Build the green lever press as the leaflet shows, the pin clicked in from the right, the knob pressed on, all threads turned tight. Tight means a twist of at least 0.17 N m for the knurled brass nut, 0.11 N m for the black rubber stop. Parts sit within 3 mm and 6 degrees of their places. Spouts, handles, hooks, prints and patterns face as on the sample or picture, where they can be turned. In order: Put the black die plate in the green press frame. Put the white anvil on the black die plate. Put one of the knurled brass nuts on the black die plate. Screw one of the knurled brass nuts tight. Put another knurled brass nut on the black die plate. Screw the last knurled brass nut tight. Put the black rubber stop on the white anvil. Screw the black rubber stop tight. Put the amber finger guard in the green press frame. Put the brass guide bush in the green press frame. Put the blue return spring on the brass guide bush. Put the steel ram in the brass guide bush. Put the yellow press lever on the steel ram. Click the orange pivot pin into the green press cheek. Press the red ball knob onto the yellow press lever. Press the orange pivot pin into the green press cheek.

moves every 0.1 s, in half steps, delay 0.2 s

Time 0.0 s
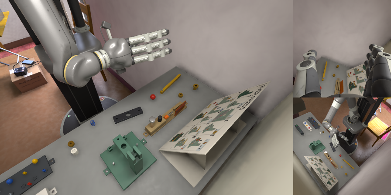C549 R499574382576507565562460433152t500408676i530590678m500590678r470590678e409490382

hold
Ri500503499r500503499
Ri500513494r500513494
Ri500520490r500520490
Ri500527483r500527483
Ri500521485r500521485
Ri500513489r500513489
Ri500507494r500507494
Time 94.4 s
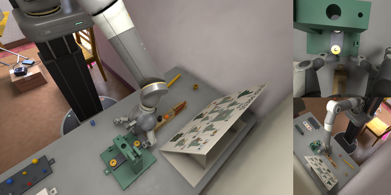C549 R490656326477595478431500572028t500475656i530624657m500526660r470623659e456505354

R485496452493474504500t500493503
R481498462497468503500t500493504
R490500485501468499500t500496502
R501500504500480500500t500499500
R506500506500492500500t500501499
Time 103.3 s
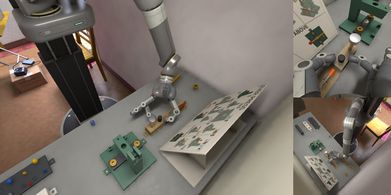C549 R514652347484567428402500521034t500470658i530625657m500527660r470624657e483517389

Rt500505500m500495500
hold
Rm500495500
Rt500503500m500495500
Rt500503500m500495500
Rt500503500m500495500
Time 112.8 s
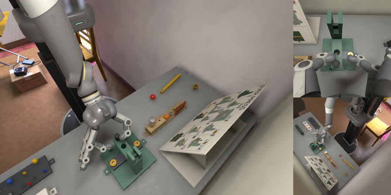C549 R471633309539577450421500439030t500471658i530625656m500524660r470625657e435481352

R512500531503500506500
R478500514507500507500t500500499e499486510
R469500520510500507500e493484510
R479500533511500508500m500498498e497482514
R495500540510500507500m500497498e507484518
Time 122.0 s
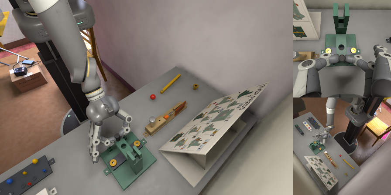C549 R472634315535581453421499439013t500480657i530600674m500517660r470600675e436480354

R499498501501536499500
R499498501501538499500
R497498500500538500500
R499498501500536500500
R499498501500536500500
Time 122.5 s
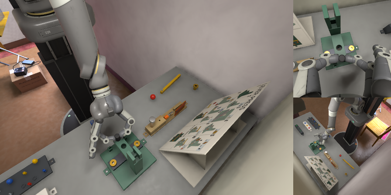C549 R472634315523581446408500461013t500480657i530599675m500516660r470599675e445480361

R497498500500536500500
R499498501500538500500
R499498501500536500500
R499498501501522499500
Rt500517491m500471480r500500499
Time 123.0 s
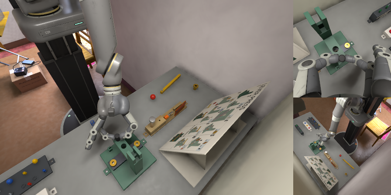C549 R471634315503581441400499494013t500480657i530599675m500516660r470599675e458481373

hold
Rr500499500
Rt500513493m500477486r500498501
Rt500504498m500491496r500499501
Rt500499500m500501500r500501500
Rt500498500m500502500
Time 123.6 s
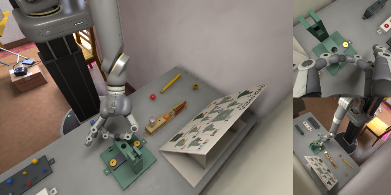C549 R471634315497581442400499504013t500480657i530599675m500516660r470597675e461482376

Rt500497500m500503500
Rt500496500m500503500
Rt500494501i500512492m500506500r500512493
Rt500495500i500519488m500505499r500519488
Rt500498500i500519487r500520487
Ri500513490r500513490
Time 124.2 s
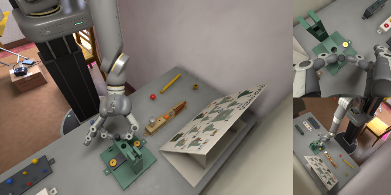C549 R471634315498581442400500504025t500474658i530605671m500522661r470605672e460482376

Rr500508493
Ri500505496
Ri500505496r500503497
Ri500505496r500503497
hold
R500498500t500496500m500505500r500503497
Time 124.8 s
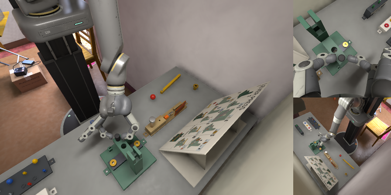C549 R471634315498581442400500504029t500473657i530622659m500525660r470619662e460482376

R500488508t500489503m500513505r500503497
R503480520t500486511m500520518
R519476538499494501500t500474518m500519515r500505496
R539478555496486501500t500477514m500519510
R560490564496476501500r500506495
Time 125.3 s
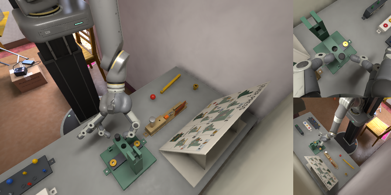C549 R472631318498581442400500503057t500461665i530625657m500542672r470616665e460478380

R572502570496472501500t500493502r500505496
R579506571496470501500r500504496
R582506571493470502500
R579506571493468502500
R577506572494468500500
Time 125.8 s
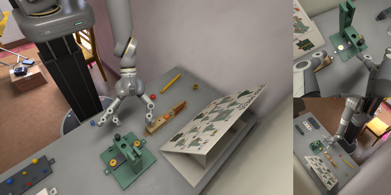C549 R488629335510579440402498482092t500440676i530625657m500556678r470623659e465478389

R577506570494470500500
R579504568496470501500
R580504570496468501500
R577506570494468500500
R577506570494470500500
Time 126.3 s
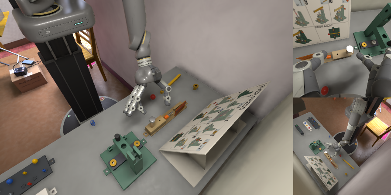C549 R510631354526576440411495454091t500441676i530625657m500556678r470624657e472482401

R577508567496470499500
R567520546497476500500
R556532523497482500500
R535534504
R515528493
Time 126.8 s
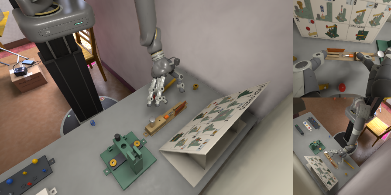C549 R532634372541573446427491432091t500441676i530625657m500556678r470624657e477488410

R503514491
hold
hold
hold
R500500500
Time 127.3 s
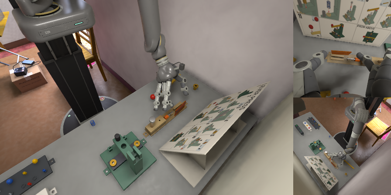C549 R537640372543573447430491430091t500441676i530625657m500556678r470624657e480494409

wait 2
R503508497500498500500
R507518493
R511532486
R514540483
R511532486
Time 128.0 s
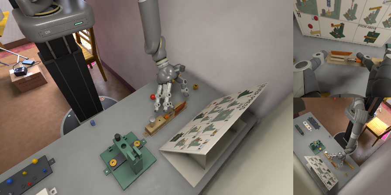C549 R538642370544573448430491429091t500441676i530625657m500556678r470624657e481496408

R507520490
R503510494
hold
hold
hold
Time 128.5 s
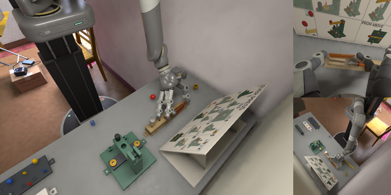C549 R540649368544573448430491429091t500441676i530625657m500556678r470624657e483503406

hold
Rt500504500m500496500
Rt500512497m500488496
Rt500512496m500488495
Rt500504500m500495501
Rt500504502i500497503m500492503r500497503
Rt500506502i500493506m500489502r500493506
R500498500i500493506r500493506
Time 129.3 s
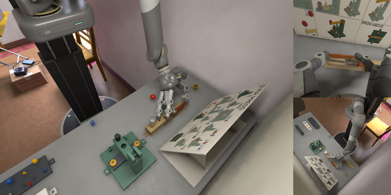C549 R540649368544573448430491429077t500449673i530625657m500549675r470624657e483503406

R500488500t500509500i500492506m500488497r500492506
R497476500i500492506r500492506
R479464496499500499500i500492506r500492506
R456458491496500496500i500492505m500489498r500492505
R430472485494502494500i500493504r500492505
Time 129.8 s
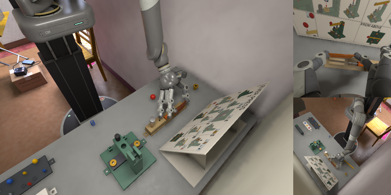C549 R540646368544573448430491429075t500449676i530615665m500547677r470614665e482501406

R411490480493502493500i500495503r500493504
R401498479491502492500i500494503r500493504
R399498477490502490500i500494503
R399498475490502490500r500495502
R401500470490502490500i500495502
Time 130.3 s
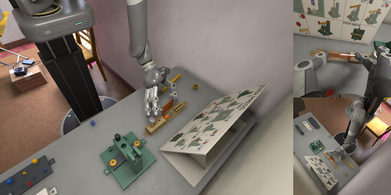C549 R520640363547568443429491430075t500449676i530604672m500548677r470603672e479495401

R403500465490504490500
R406500459490504490500
R409498450489502492500
R411498445489502492500
R417498439489502489500e499562449
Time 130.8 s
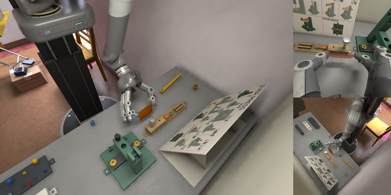C549 R493639354551558437427491433075t500449676i530597675m500548677r470598675e480503394

R421498432489502489500e495564448
R423500430489504492500
R427502432489504492500
R447510437491502492500
R469520445493502493500
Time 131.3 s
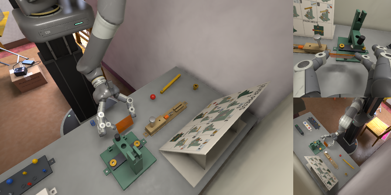C549 R471638337555547431425491435075t500449676i530597675m500548677r470598675e479518379

R491522466
R503520486e501520499
Re506510508
hold
R499500501
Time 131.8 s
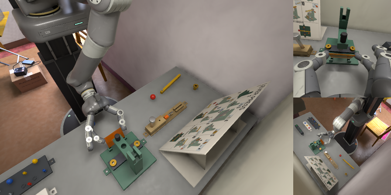C549 R464643325556541428424492436075t500449676i530597675m500548677r470598675e475530369

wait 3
R500500500
Rt500509499m500487498r500499501
R499504499503498494500t500510499i500499501m500485498r500498501
R497506500505498489500i500498501
R496506501t500511499r500498501
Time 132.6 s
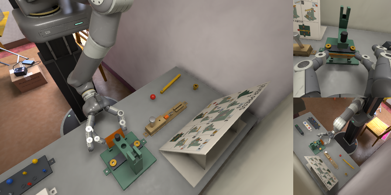C549 R464643326556541428423491436075t500449676i530597675m500548676r470598675e475530370

R496504501501500496500
R497502503
R496502501503500500500
R497500497506500503500
R498498493507500507500
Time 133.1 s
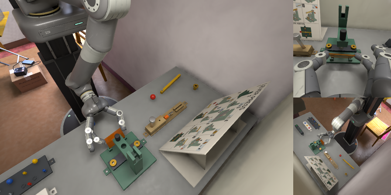C549 R463644326559539429423498436075t500450676i530595676m500548676r470595676e472532366

R500498494506498511500
R501500499504498513500
R504500499504498513500
R506500497506500514500
R508500494512500517500
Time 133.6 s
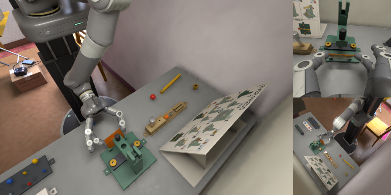C549 R463645325556547432424496435075t500449676i530595676m500548676r470595676e475528370

R513498490517500520500e515442545
R514498488522500521500e512434548
R513498490522500521500
R507498493514500514500
hold
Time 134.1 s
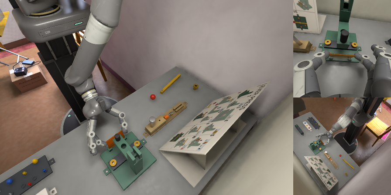C549 R465645323548563439426493434075t500449676i530595676m500548676r470595676e478515379

R500498500
hold
R500500500501500501500
R501504499503500503500
R503506497504500504500
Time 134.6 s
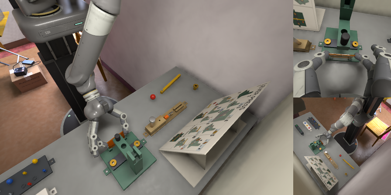C549 R466644323544570443426493433075t500449676i530595676m500548676r470595676e478509382

R503508497504500504500
R501508499
R500506500
R499506501
hold
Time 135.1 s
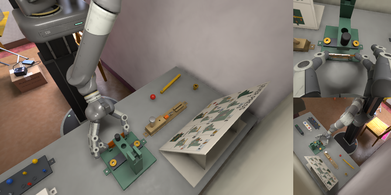C549 R466646322542572445426492433075t500449676i530595676m500548676r470595676e478509382

hold
hold
Rt500508500i500501500m500488499r500501499
Rt500495504i500509496m500501504r500509496
Rt500476504i500517491m500519505r500519489
Rt500464500i500521486m500536502r500521487
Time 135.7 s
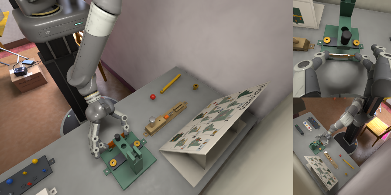C549 R466647322542572445426492433075t500449676i530595676m500548676r470595676e478510382

Rt500466497i500519486m500537498r500519486
Rt500478496i500514489r500513490
Rt500490498i500507494
Rt500497499i500503497m500503499
Rt500498499
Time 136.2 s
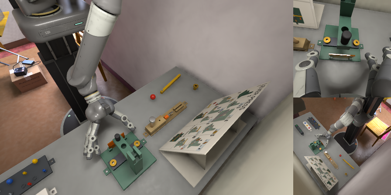C549 R466647322542572445426492433152t500411677i530621659m500587679r470622659e478510382

Rt500499499
Ri500501500
hold
hold
hold
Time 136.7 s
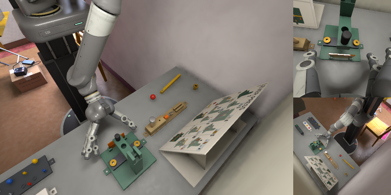C549 R466647322542572445426492433152t500407676i530626656m500590678r470625657e478510382

hold
hold
hold
hold
hold
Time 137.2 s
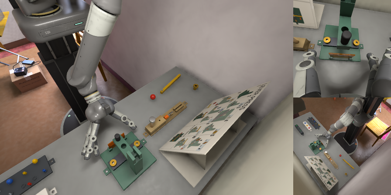C549 R466647322542572445426492433152t500407676i530625657m500590678r470625657e478510382

hold
hold
hold
hold
hold
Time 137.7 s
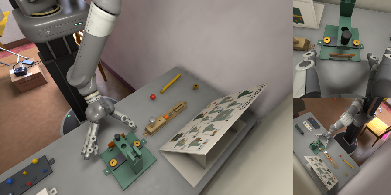C549 R466647322542572445426492433152t500407676i530625657m500590678r470625657e478510382

R493492507t500507500m500494500
R488484519t500512500m500488500
R489474540501496499500t500512500m500489500e503482520
R499472558500492497500t500510499m500490499e508480530
R528480572499486499500t500508499m500490499e511480541
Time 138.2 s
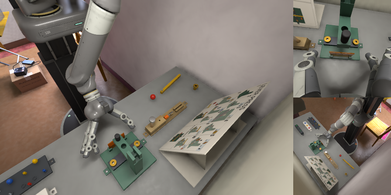C549 R465645324542572445426492433146t500414676i530625657m500583679r470625657e477508382

R554494580501482499500t500506500m500489500e515486554
R565498580501480499500t500506500m500488500e515486559
R566498581501480499500t500507500m500488500e512486559
R566498581501480499500t500508500m500488500e509486559
R566498581501480499500t500508500m500488500e507484556
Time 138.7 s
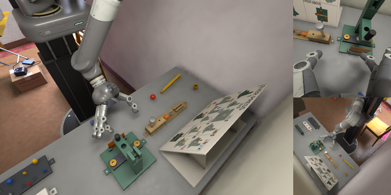C549 R474641344550572452436494424116t500426676i530625657m500566678r470625657e481503395

R569498581501480499500t500508500m500488500e504482557
R569498578501480499500t500509500m500488500e502486558
R570498574503480497500t500509500m500488500e501486554
R576498571503480497500t500510500m500488500e498484548
R580498567501480499500t500510500m500488500e495484543
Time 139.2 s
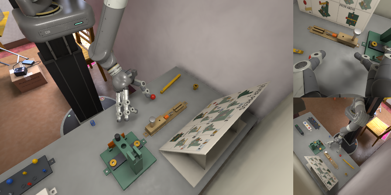C549 R493640366559572463451495413086t500437676i530625657m500547678r470625657e482499412

R583498561501480499500t500509500m500495500e495484540
R589496558501480499500t500511500m500495500e493488530
R590496554501480499500t500512500e495488526
R590498551503480500500t500512500e496494518
R591498550503480500500e497496514
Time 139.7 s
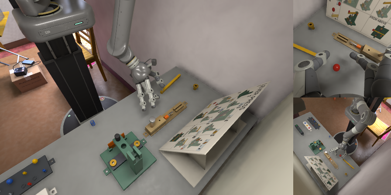C549 R516640385566571476468497405060t500451676i530625657m500534678r470625657e481495423

R593496548501480499500t500507498i500498501m500488497r500498501e499500510
R593496548501480499500t500504499i500499500m500500499r500499500e502504507
R591498550503480500500t500506499i500499500m500494499r500499500e503508503
R590500545503480500500t500503501i500502499m500506502r500502499e507514498
R581514537501484499500
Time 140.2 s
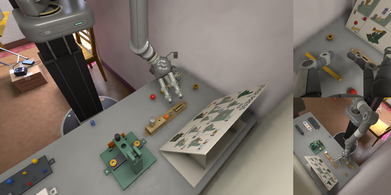C549 R542639399569571490487499401039t500464675i530623658m500526677r470623658e481495428

R568528524501490499500m500505501
R544532512500494500500
R523524502
R507512501
hold
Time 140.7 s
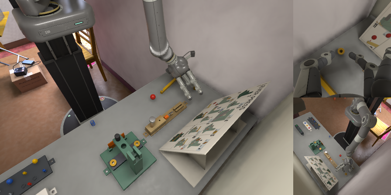C549 R562644408570571499499499400042t500466676i530625657m500531678r470625657e484502427

R499500499
R499500499
hold
hold
R504508501
R510518501501500499500
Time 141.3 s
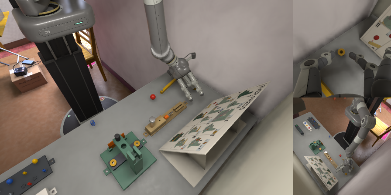C549 R563646408570571499500499400042t500467676i530625657m500532678r470625657e485504427

R517530500e509532503
R520538500
R518532501
R513520498
R506508500
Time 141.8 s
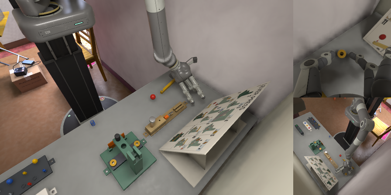C549 R567653408571571500500500400042t500467676i530625657m500532678r470625657e487511427

hold
hold
hold
Rt500505500m500495500
Rt500506500
Rt500506500m500495500
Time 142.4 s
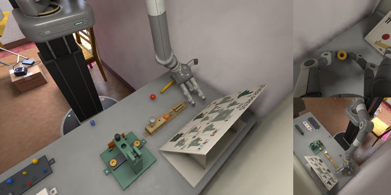C549 R568655408571571500500500400042t500467676i530625657m500532678r470625657e487514426

Rt500506500m500495500
Rt500506500m500495500
Rt500506500m500495500
Rt500502499m500497499
Rt500505498i500498502m500491497r500498502
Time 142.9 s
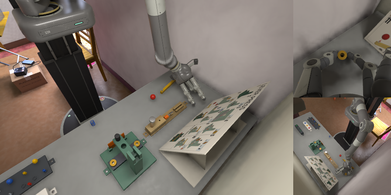C549 R568655408571571500500500400027t500474676i530625657m500525678r470625657e487514426

Rt500508497i500494505m500486495r500494505
Rt500510496i500492507m500485494r500492507
R500498500t500511496i500492506m500485495r500492506
R500486500i500492506r500492506
R496472499500502500500i500492506r500492506
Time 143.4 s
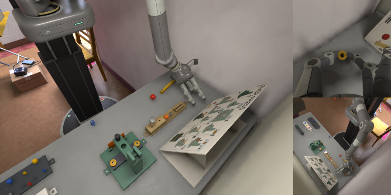C549 R568655408571571500500500400024t500476676i530620661m500523678r470620661e487514426

R476458499500504500500t500510497i500492505r500492505
R452450498500508500500i500492505r500492505e482444521
R428458488500514500500e481448529
R409474479500518500500i500494504r500494504e485462521
R409482459500520500500e487468507
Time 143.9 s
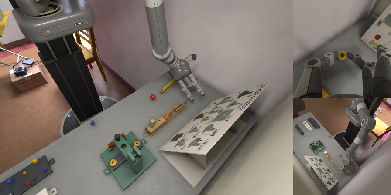C549 R563647408571571497496500400024t500476676i530607671m500523678r470607671e485505428

R416482443500522500500e490472496
R420482433500524500500i500500499r500500499e491476486
R424482429500524500500e493478479
R427480426500522500500i500500499r500500499e493480473
R430480423499522501500i500495502r500496502e492480470
